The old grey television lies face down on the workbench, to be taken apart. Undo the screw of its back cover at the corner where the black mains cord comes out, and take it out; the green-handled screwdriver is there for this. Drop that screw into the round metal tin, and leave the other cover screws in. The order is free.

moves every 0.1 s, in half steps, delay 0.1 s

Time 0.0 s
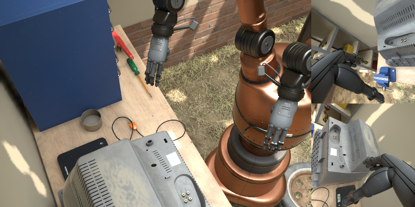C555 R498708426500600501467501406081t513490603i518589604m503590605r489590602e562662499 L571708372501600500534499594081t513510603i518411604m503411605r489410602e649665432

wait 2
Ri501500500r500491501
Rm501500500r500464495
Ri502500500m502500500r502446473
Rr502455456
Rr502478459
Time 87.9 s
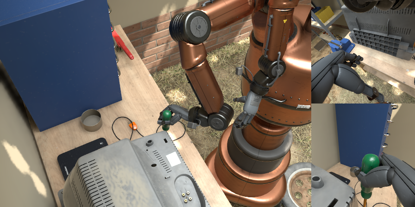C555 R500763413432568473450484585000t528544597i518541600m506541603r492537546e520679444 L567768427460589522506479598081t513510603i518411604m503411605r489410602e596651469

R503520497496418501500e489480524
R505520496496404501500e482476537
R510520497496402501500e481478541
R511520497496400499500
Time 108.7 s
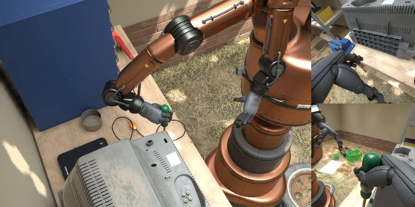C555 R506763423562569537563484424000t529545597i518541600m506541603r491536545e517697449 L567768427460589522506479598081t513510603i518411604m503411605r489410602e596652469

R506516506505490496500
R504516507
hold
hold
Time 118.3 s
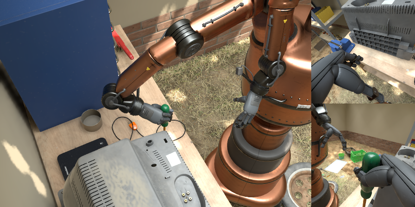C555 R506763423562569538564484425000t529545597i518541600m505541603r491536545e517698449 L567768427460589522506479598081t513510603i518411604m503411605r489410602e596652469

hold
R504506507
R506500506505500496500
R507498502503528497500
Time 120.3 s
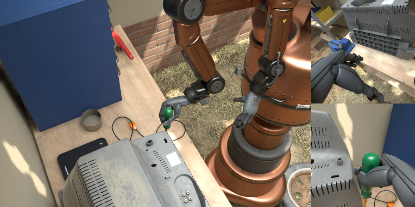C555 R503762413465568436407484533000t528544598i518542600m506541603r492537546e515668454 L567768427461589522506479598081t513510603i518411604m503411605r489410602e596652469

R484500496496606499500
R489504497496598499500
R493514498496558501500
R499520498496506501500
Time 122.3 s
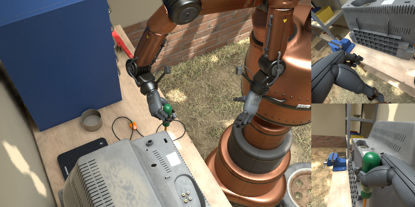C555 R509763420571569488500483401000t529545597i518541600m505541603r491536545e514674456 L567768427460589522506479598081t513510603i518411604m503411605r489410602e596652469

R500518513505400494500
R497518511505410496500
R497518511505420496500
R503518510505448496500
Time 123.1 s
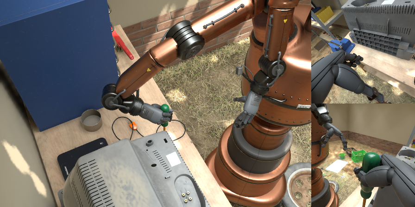C555 R506763423561569538564484425000t529545597i518541600m505541603r491536545e517698448 L567768427460589522506479598081t513510603i518411604m503411605r489410602e596652469

R506502506507500496500
R507500502505528496500
R513500500503558497500
R517502501503576495500
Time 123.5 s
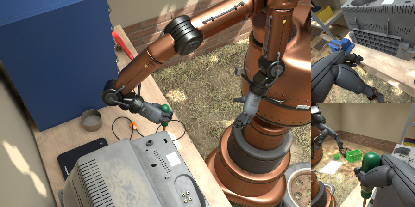C555 R507762423567569528551484416000t529545597i518541600m505541603r491537546e516692449 L566768427461589522506479598081t513510603i518411604m503411605r489410602e596652469

R516502497501590496500
R512502492501602496500
R510502486501608496500
R510502484501610496500
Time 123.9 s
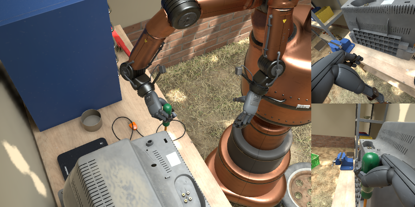C555 R509762420569568477484483403000t528545597i518542600m505541603r492537546e514673456 L566768427461589522506479598081t513510603i518411604m503411605r489410602e596651469

R508502485500602494500e496458547
R506502486498592494500e496480528
R502502485496590495500e501496498
R499502482497590497500
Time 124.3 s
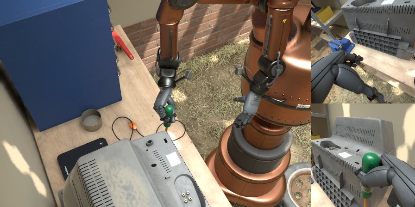C555 R508762415530568433417484447000t528544598i518541600m505541603r492537546e513662464 L566768427461589522506479598081t513510603i518411604m503411605r489410602e596651469

R497502482497590497500
R495502485497590497500
R492502486497590497500
R490502486495592497500
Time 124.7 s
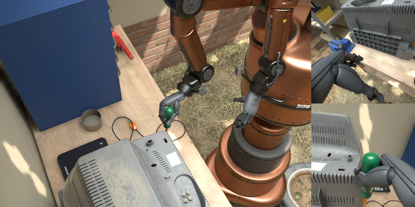C555 R505762413488568428401484501000t528544598i518541600m506541603r492537546e515664458 L567768427460589522506479598081t513510603i518411604m503411605r489410602e596652469

R488502489494596500500
R485502492496602499500
R484502496496608499500
R489506497496596501500
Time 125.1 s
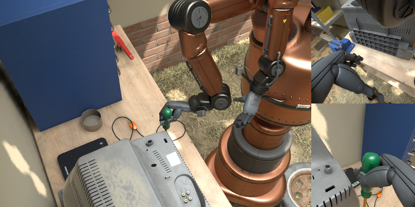C555 R500762413439568460434484574000t528544598i518541600m506541603r492537546e520674444 L567768427460589522506479598081t513510603i518411604m503411605r489410602e596652469

R495514497496554501500
R499520496496502501500
R501520498496450501500e490498516
R503520497496416501500e478492538
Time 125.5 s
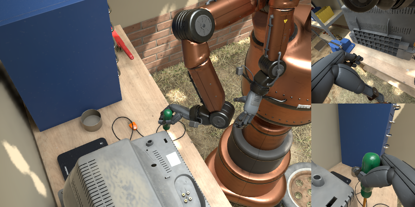C555 R501762413437568464438483577000t528544598i518541600m506541603r492537546e520675443 L567768427460589522506479598081t513510603i518411604m503411605r489410602e596652469

R505520496496404501500e476486545
R509520495496402499500
R511520497496400499500
R514518498494402500500
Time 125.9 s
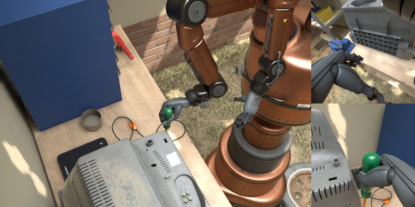C555 R504762413470569434405484526000t529544597i518541600m505541603r491536545e517669451 L567768428460589522506479598081t513510603i518411604m503411605r489410602e596652469

R513518502493404498500
R512518505494402495500
R511518507496402495500
R511518509496404495500
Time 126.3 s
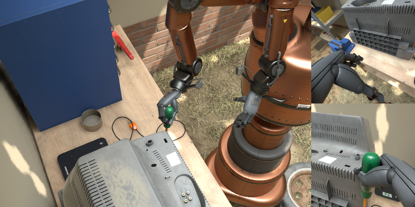C555 R508762414525569432414483452000t529544597i518541600m505541603r491536545e514662464 L567768427460589522506479598081t513510603i518411604m503411605r489410602e596652469

R509518510496402495500e488532508
R506518513498400494500e491548484
R504518513500398494500e495560468
R503518516502394493500
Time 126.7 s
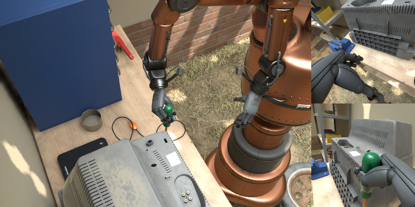C555 R509762418562569463465483408000t529545597i518541600m505541603r491536545e513666462 L567768427460589522506479598081t513510603i518411604m503411605r489410602e596652469

R500518515502392493500
R498518515505394494500
R498518513505402494500
R497518511505412494500
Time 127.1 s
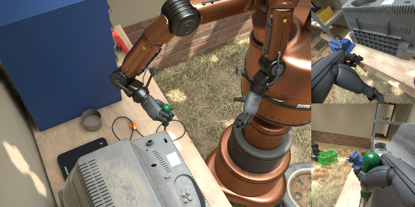C555 R508762422571569510528484406000t529545597i518541600m505541603r491536545e513679455 L567768427460589522506479598081t513510603i518411604m503411605r489410602e596652469

R499518511505422496500
R503518510507452496500
R504518507507480496500
R505518509
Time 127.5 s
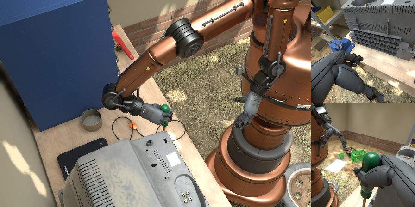C555 R506762423561569538564484425000t529545597i518541600m505541603r491536545e517697449 L567768427460589522506479598081t513510603i518411604m503411605r489410602e596652469

R505518509505494496500
hold
R506510506
R506502506507500496500
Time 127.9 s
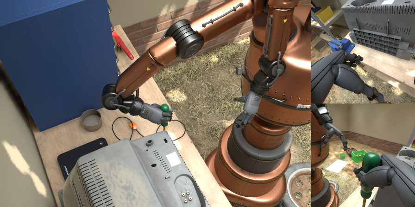C555 R506762424561569538565484426000t529545597i518541600m505541603r491536545e517697449 L567768427460589522506479598081t513510603i518411604m503411605r489410602e596652469

R509500503505528496500
R513500500503560497500
R515502500503578495500
R513502496503590495500
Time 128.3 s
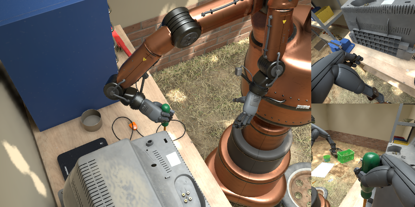C555 R508762422572568512531483406000t528545597i518541600m505541603r492537546e514682453 L566768427461589522506479598081t513510603i518411604m503411605r489410602e596651469

R514502492501600496500
R513502488501606496500
R510502486501606496500
R507502488500598494500e496462549
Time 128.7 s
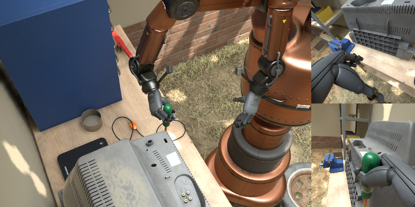C555 R509762418563568464465483408000t528544598i518541600m505541603r492537546e513668461 L566768427461589522506479598081t513510603i518411604m503411605r489410602e596651469

R504502486498590494500
R504502484496588495500
R501502483496588495500
R497502482496588495500
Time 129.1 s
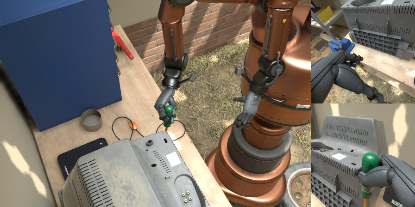C555 R508762415526568431414483451000t528544598i518541600m505541603r492537546e512662468 L566768427461589522506479598081t513510603i518411604m503411605r489410602e596652469

R495502483497592497500e510528443
R493502483497594497500
R490502486495596497500
R486502490496598499500
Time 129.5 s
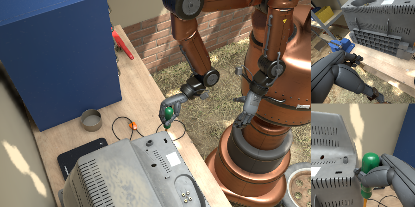C555 R504762413471568433404484525000t528544598i518541600m506541603r492537546e516668454 L567768427460589522506479598081t513510603i518411604m503411605r489410602e596652469

R487502491496600499500
R486502496494606500500e514558456
R487506498494600502500e509560468
R493514498496558501500e506546479
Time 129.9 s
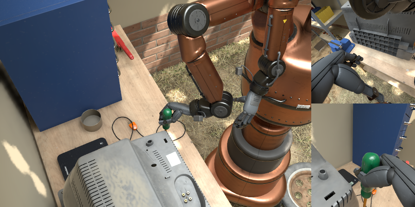C555 R500762413436568464440484578000t528544598i518541600m506541603r492537546e518675447 L567768427460589522506479598081t513510603i518411604m503411605r489410602e596652469

R498520499496508501500e502522493
R501520498496456501500e493494512
R505520496496418501500
R505518496496404501500
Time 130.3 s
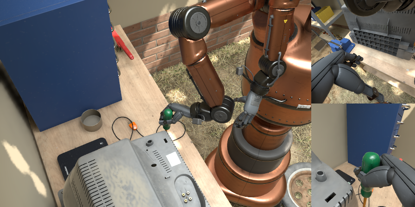C555 R501762413439568459433484573000t528545597i518541600m506541604r492537546e519677446 L567768427460589522506479598081t513510603i518411604m503411605r489410602e596652469

R510518497496400501500
R511518497496400499500
R514518498496402499500
R513518502496402499500e484486543
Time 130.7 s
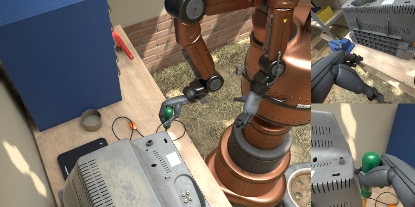C555 R505762413486568428401483503000t529545597i518541600m505541603r491536545e515666456 L567768427460589522506479598081t513510603i518411604m503411605r489410602e596652469

R512516505497402497500e485494546
R511516507496404495500e487504533
R509516510496404495500e489516518
R507516510498402494500e489528505
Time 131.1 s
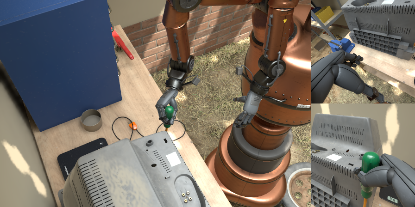C555 R508762415529568433417483447000t529545597i518541600m506541603r491536545e514662462 L567768427460589522506479598081t513510603i518411604m503411605r489410602e596652469

R506516513499400496500e491544490
R505518515501398496500
R503516516502396493500
R500516515503394495500
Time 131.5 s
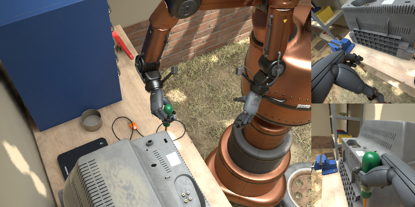C555 R509762419565569468472483405000t529545597i518541600m505541603r491536545e513666461 L567768427460589522506479598081t513510603i518411604m503411605r489410602e596652469

R498518515503392495500
R496516514505400494500
R497516511505412496500
R498516509505420496500
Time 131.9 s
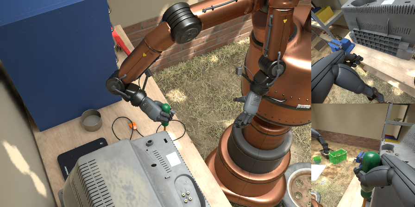C555 R507762423568569524547484413000t530545597i518541600m505541603r491536545e515688451 L567768427460589522506479598081t513510603i518411604m503411605r489410602e596652469

R500516508505448496500
R504516507505476496500
hold
hold
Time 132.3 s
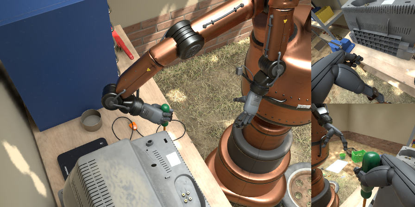C555 R506762424561569538565484426000t530545597i518541600m505541603r491536545e517697449 L567768427460589522506479598081t513510603i518411604m503411605r489410602e596652469

R504508507
R506500505505500496500
R509498502505528496500
R512500498503560497500
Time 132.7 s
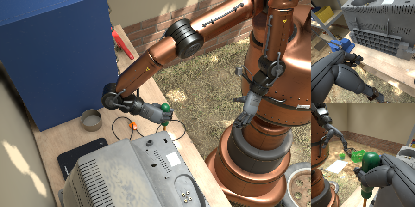C555 R506762424563568536562484423000t529545597i518542600m505541603r491536545e517696448 L566768427461589522506479598081t513510603i518411604m503411605r489410602e596652469

R515500500501578498500
R513500496501592498500
R512500490501602496500
R510500486499608496500
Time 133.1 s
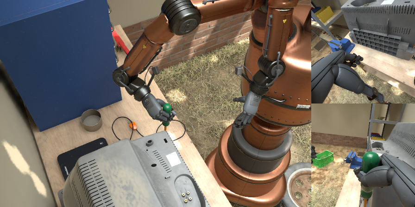C555 R509762421573568492504484401000t529545597i518542600m506541603r492537546e514677455 L566768427461589522506479598081t513510603i518411604m503411605r489410602e596651469

R510500484499610496500
R506500486499602496500
R504500486499592496500
R502500485498588494500
